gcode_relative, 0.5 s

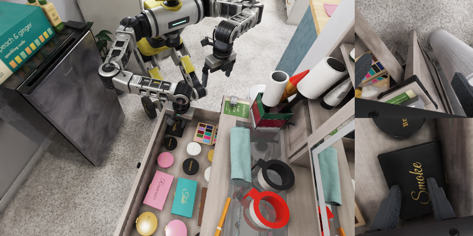R 487 -227 665, -7 -7 -99, -71 -70 10, 36. L 465 -27 825, 0 0 -100, 0 100 0, 110. Camera 895 -458 1397, -49 28 -83, 50 86 -1

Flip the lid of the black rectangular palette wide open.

T1 G91 G1 X6.8 Y6.5 Z-5.7
